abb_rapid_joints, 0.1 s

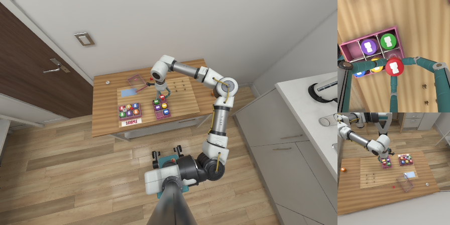R joints 119 28 -106 84 -71 87 -85, 584 -56 108, 0 0 -100, 74 -68 0, 36, tips 0 -23 199, 22 13 199, -21 12 199. Torso joints 249. Base. Camera 149 -17 896, 35 -7 -93, -21 -98 0
MoveAbsJ [119.3,28.2,-105.9,83.8,-70.7,87.1,-84.9], vmax, fine, tool0;
g_MoveTo 35.5;
Set_thumb [0.0,-22.9,199.3];
Set_index [22.0,12.8,199.1];
Set_middle [-20.8,12.4,199.4];
Set_torso [248.6];
Set_base [0.0,0.0,0.0];

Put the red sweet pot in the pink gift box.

MoveAbsJ [118.1,28.2,-106.5,84.4,-71.7,85.9,-83.9], vmax, fine, tool0;
g_MoveTo 20.5;
Set_thumb [0.0,-12.3,196.2];
Set_index [7.7,4.6,195.1];
Set_middle [-7.0,4.2,195.3];
Set_base [0.1,0.0,0.0];
